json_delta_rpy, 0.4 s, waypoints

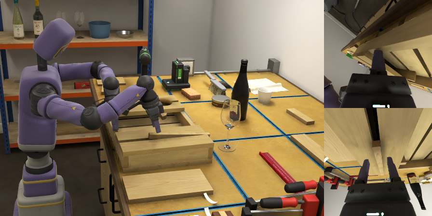R 456 -300 139, 26 1 -97, -3 100 0, 42. L 319 -175 87, 2 -54 -84, 75 57 -34, 0. Camera 113 -1642 803, 24 89 -39, 97 -24 4

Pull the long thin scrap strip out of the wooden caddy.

{"right": {"position": {"x": 8.6, "y": 1.0, "z": -26.0}, "rotation": {"roll": 0.5, "pitch": -0.1, "yaw": 0.6}}, "left": {"position": {"x": -0.6, "y": -0.5, "z": -7.6}, "rotation": {"roll": 0.6, "pitch": 0.4, "yaw": 0.0}, "grip": 0.01}}
